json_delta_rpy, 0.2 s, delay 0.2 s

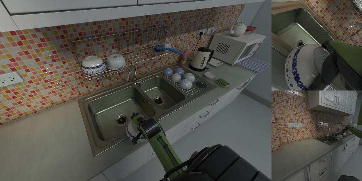R 409 -222 80, 3 -18 -98, 100 2 2, 96, tips 16 -19 118, 21 124 112, 4 123 114, -13 117 115. Base. Head -29 43. Camera 123 -40 702, 64 -35 -68, -48 -88 0

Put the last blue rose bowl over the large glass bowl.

{"arm": {"position": {"x": 0.8, "y": -0.2, "z": 0.4}}}
